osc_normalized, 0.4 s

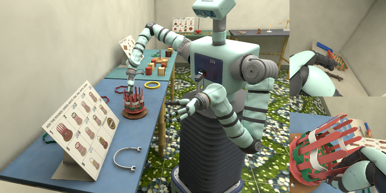R 404 -340 110, 24 -9 -97, 49 87 5, 11, tips 18 36 104, 17 46 104, 3 73 105. L 503 199 295, 80 -58 -15, -58 -81 -3, 81, tips 13 10 103, 18 -89 104, 3 -89 105. Base. Camera 841 657 641, -43 -78 -46, -86 50 -5

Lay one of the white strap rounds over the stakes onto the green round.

[-0.003, 0.002, -0.084, 0.000, 0.000, 0.000, 1.00, 0.000, 0.000, 0.000, 0.000, 0.000, 0.000, 0.000, 0.000, 0.000, 0.000, 0.000, 0.000, 0.000, 0.000, 0.000, -1.00, 0.000, 0.000, 0.000, 0.000, 0.000, 0.000, 0.000, 0.000, 0.000, 0.000, 0.000, 0.000]
